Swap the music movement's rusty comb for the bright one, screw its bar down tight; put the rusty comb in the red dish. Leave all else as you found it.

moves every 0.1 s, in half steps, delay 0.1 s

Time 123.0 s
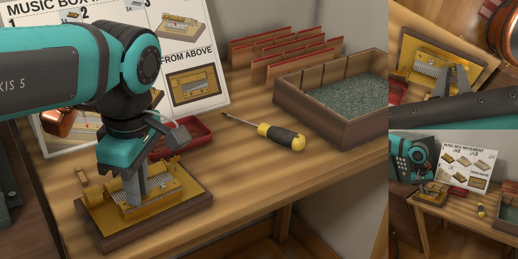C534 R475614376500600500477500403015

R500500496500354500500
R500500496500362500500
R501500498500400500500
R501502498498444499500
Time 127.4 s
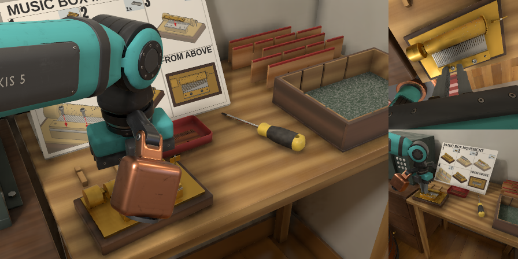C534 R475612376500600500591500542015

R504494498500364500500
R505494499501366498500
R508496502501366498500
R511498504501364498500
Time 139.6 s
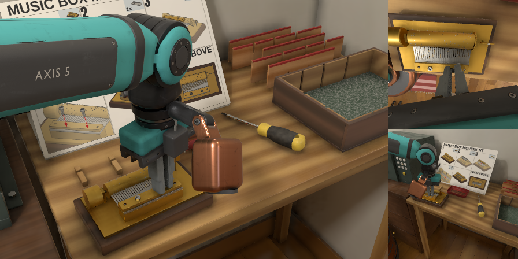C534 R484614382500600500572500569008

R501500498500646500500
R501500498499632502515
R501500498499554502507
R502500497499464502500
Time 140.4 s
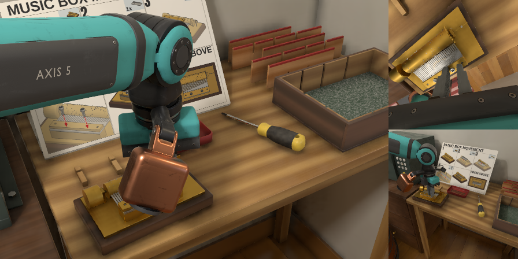C534 R484614381500600500596500529015

R499502497500354500500
R499500497502354501500
R499500497502354501500
R502500497502354501500
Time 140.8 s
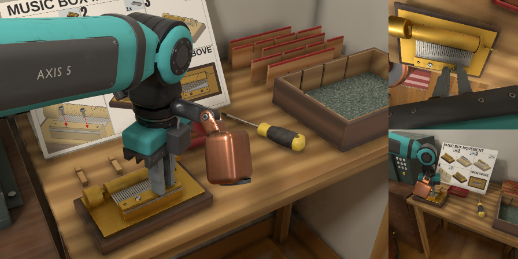C534 R484614382500600499543501590015

R502502497500354500500
R502502497500354500500
R501500498500354500500
R501500498502354501500
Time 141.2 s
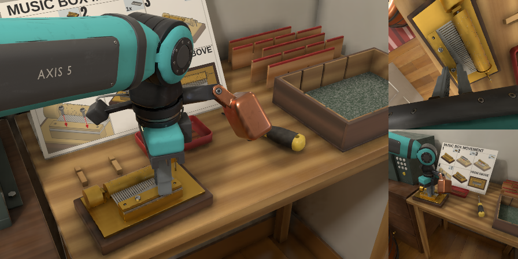C534 R484614381500600499472501596015

R499500497502354501500
R500502496502354501500
R502500497502352501500
R502500497502352501500
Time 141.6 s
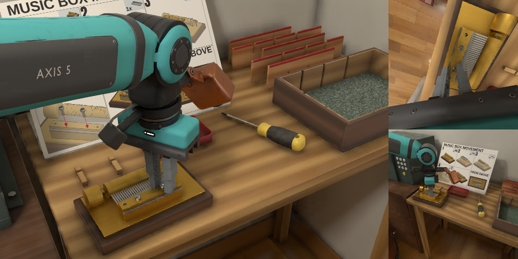C534 R484614382500600499410500544015

R501500498502354501500
R501502498501354503500
R501502498499354502500
R501502498499354502500
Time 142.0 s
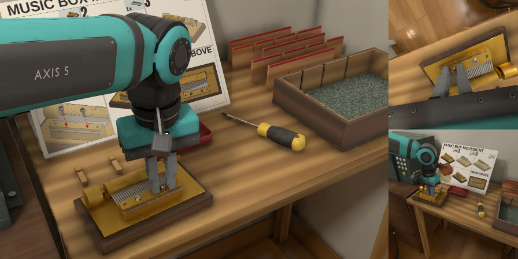C534 R484614381500600500412500453015

R501500498500354500500
R502500497500354500500
R502500497499354502500
R502500497499354502500
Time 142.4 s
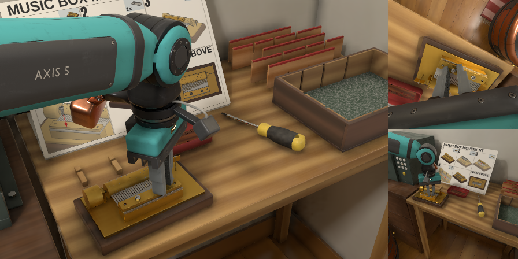C534 R484614382501600500475500403015

R501500498499354502500
R501500498500362500500
R501502498500400500500
R501502498500444500500
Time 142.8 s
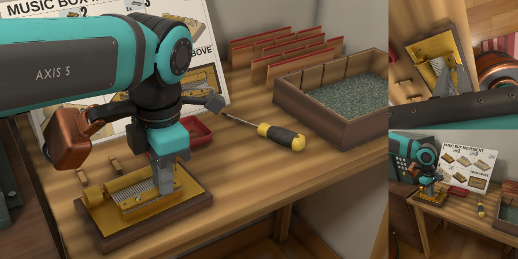C534 R484614381500600500555500416015

hold
hold
hold
hold
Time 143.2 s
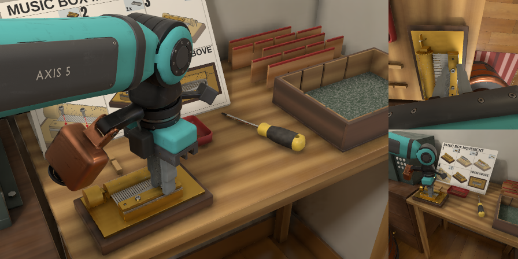C534 R484614382500600500574500432015

R499500497500548500485
R499500497500594500500
R500500496500632500500
R499500497500642500500
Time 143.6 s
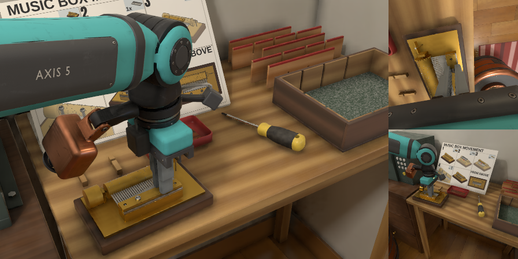C534 R484614382500600500558500419008

R499500497500646500500
R499500497500646500500
R499500497502646501500
R499500497502646501500
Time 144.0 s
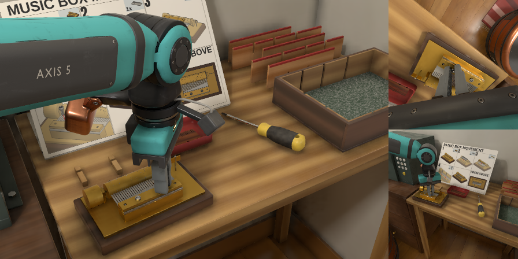C534 R484614382500600499471499404008

R499500497503648499500
R499500497501648498500
R501500498501648498500
R501500498501646498500
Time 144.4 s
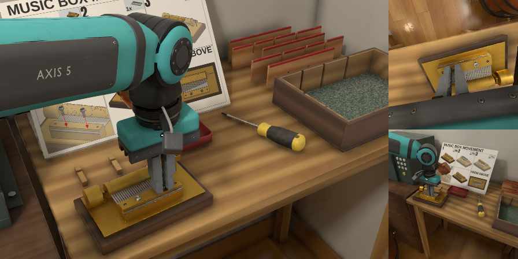C534 R484614381500600499414499449008

R501500498501646498500
R501500498501646498500
R501500498501646498500
R501500498501646498500
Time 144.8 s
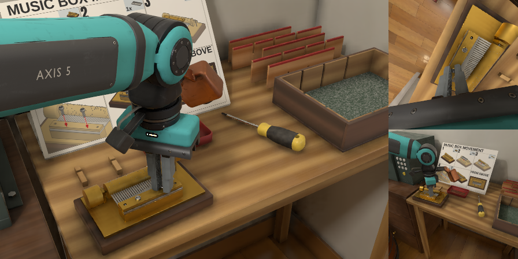C534 R484614381500600500408500539008

R501500498500646500500
R501500498500646500500
R501500498500648500500
R501500498498648499500
